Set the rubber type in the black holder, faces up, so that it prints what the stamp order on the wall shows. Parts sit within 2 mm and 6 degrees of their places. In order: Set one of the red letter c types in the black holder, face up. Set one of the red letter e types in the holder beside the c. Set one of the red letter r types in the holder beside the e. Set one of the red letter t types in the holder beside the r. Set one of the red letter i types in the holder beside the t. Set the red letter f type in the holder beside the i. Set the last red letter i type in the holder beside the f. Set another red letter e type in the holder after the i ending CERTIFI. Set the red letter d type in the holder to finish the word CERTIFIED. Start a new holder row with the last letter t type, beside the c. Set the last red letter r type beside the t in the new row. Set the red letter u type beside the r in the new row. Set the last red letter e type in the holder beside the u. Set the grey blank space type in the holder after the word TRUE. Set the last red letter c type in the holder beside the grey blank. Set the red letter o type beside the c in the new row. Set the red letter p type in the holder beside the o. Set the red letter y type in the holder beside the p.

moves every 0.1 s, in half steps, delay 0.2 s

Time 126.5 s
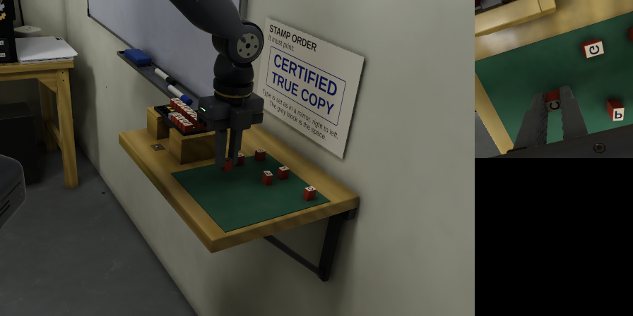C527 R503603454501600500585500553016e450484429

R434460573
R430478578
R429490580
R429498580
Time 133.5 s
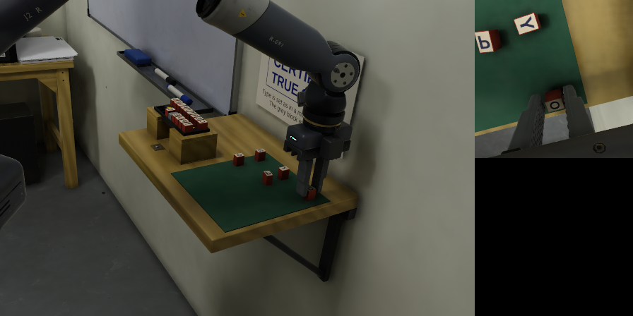C527 R542610441501600500585500553023e472507422

hold
R498496499
R498484499
R497468501
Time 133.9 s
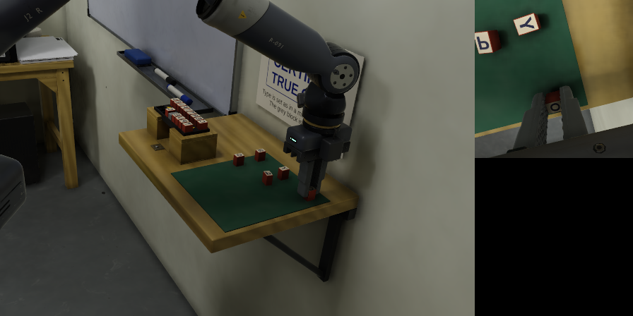C527 R542610441500600500585500553017e472507422

R491444505
R481426513
R455426532
R429436549
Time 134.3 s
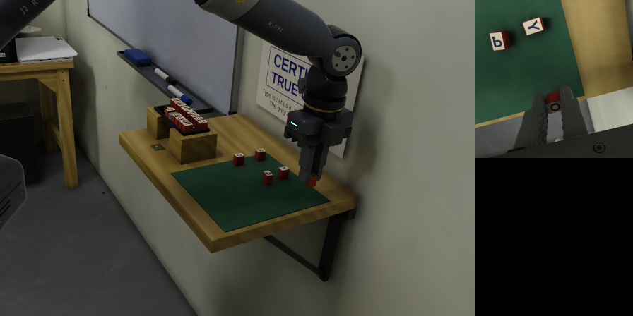C527 R540601442501600500585499553016e470503422

R413452562
R404472566
R403488568
R404496566
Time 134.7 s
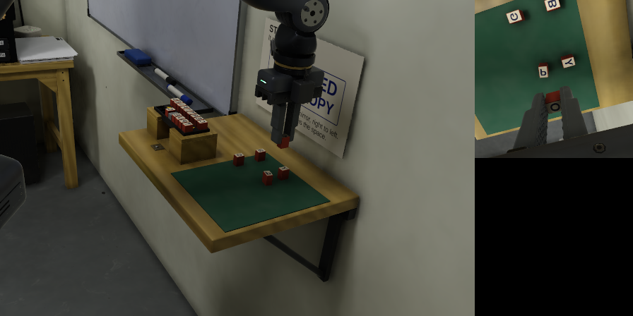C527 R525589453501600500585499553016e458490425

R404502566
R403504568
R403506568
R407506565
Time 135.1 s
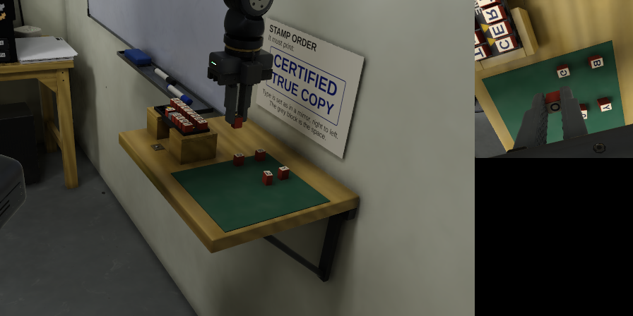C527 R504589468501600500585499553016e446482432

R407504565
R409504564
R423502553
R439500543
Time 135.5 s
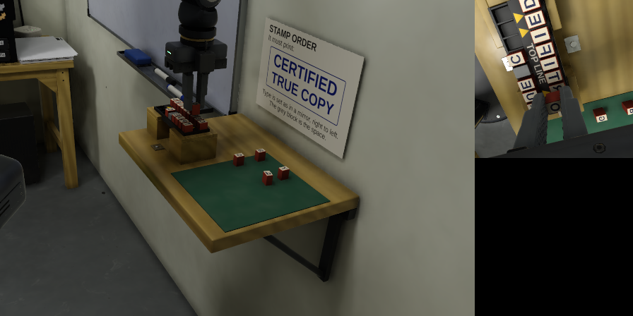C527 R486590481501600500585499553016e436478438

R461500528
R477500516
R489500506
hold
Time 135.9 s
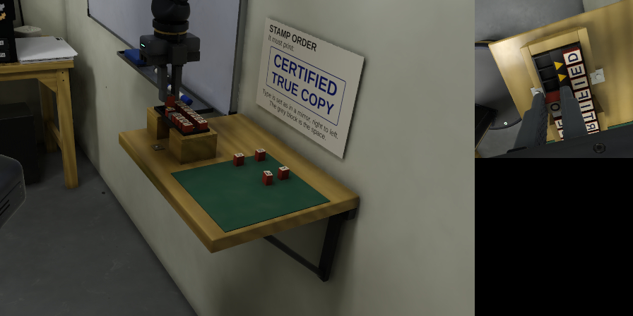C527 R471591492501600500585499553016e430478442

hold
R501498498
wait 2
R501500498
hold
R501498498
R501498498
